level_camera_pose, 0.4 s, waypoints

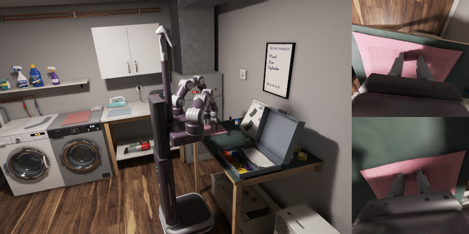R 294 848 1714, 0 100 0, -98 0 -22, 35. L 256 848 1879, 0 100 0, 98 0 22, 35. Base. Camera 1724, -3 37 93, 100 8 0
R574712678500600500402500478035 L564712720500600500598500522035 B500500500

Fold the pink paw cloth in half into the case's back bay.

R574712678500600499402500478023 L564713720500600500598500522024
